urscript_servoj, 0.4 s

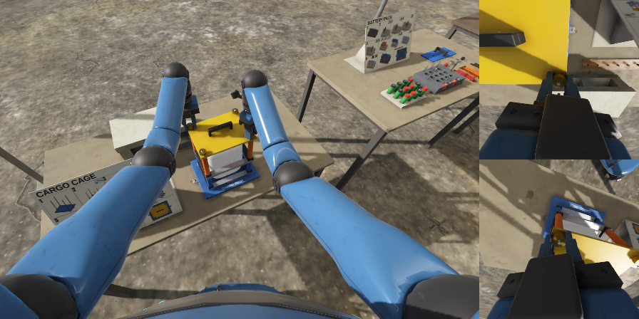R joints -16 50 59 0 -108 143, 670 -44 293, 0 0 -100, -80 59 0, 26. L joints -2 54 49 0 -103 -164, 716 198 291, 1 0 -100, -25 97 -1, 26. Torso joints 714. Base. Head 0 54. Camera 104 0 910, 58 0 -81, 0 -100 0
servoj([-0.2837, 0.8691, 1.0214, -0.0023, -1.8903, 2.4907]) # right
rq_move(185) # right
servoj([-0.0266, 0.9486, 0.8582, 0.0043, -1.7985, -2.8600]) # left
rq_move(186) # left
set_torso([0.714])
set_base([0.000, 0.000, 0.0000])
set_head([0.0009, 0.9481])

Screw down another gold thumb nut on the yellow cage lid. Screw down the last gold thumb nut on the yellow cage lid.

servoj([-0.2840, 0.8675, 1.0229, -0.0020, -1.8912, 2.8678]) # right
rq_move(145) # right
servoj([-0.0251, 0.9463, 0.8610, 0.0045, -1.7997, -2.8780]) # left
rq_move(145) # left
